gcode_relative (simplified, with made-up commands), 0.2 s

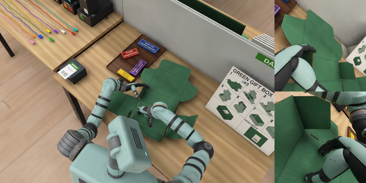R 467 87 16, 0 -3 -100, 23 97 -3, 56, tips 13 5 104, 18 73 105, 4 73 105. L 573 142 87, -13 -99 -11, -91 7 41, 81, tips 13 26 94, 18 -104 95, 4 -108 94. Base. Camera -116 -202 1356, 45 26 -85, 48 -88 -1

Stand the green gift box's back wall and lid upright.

T1 G91 G1 X0.1 Y0.3 Z-0.5 A0.0 B0.0 C0.0 S62.5
T2 G91 G1 X-16.2 Y-0.1 Z11.8 A-2.5 B-2.3 C1.5 S80.6
T2 M100 (middle) -0.1 1.7 0.5
